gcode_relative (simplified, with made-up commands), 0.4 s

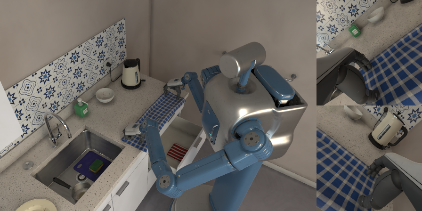R 129 -743 953, 2 -3 -100, 71 -70 3, 77, tips 21 17 177, 34 115 178, 9 115 178, -14 57 94, -30 55 85. L 519 -347 953, 2 -4 -100, -71 70 -4, 76, tips 21 -18 176, 34 -115 178, 9 -116 178, -14 -57 94, -30 -55 85. Camera 726 867 2432, -21 -70 -68, -97 25 5

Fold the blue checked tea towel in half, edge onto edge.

T1 G91 G1 X-20.0 Y20.0 Z-0.4 A0.0 B0.0 C0.0 S79.3
T1 M100 (thumb) -1.1 0.6 -0.2
T2 G91 G1 X-19.8 Y19.5 Z-0.2 A0.0 B0.0 C0.0 S78.9
